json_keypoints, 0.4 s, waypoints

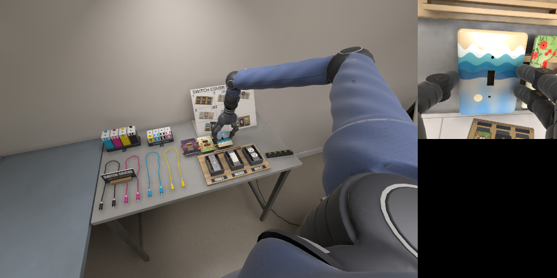R 754 -548 910, 3 11 -99, 26 96 12, 74, tips 0 -49 176, 15 48 178, -15 48 178. Base. Head -32 43. Camera 127 -53 1638, 62 -38 -69, -53 -85 0
{"arm": {"points": [749.8, -561.0, 1029.3, 741.8, -592.9, 904.6, 766.0, -502.4, 915.6], "thumb": [0.0, -48.6, 176.4], "index": [15.2, 48.2, 178.2], "middle": [-15.2, 48.2, 178.1]}, "base": [0.0, 0.0, 0.000], "head": [-0.557, 0.750]}

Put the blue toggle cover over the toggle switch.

{"arm": {"points": [743.6, -558.5, 1067.3, 739.2, -585.7, 943.9, 760.2, -509.7, 951.9], "thumb": [0.0, -40.6, 175.4], "index": [15.2, 39.9, 177.8], "middle": [-15.2, 40.8, 177.8]}}
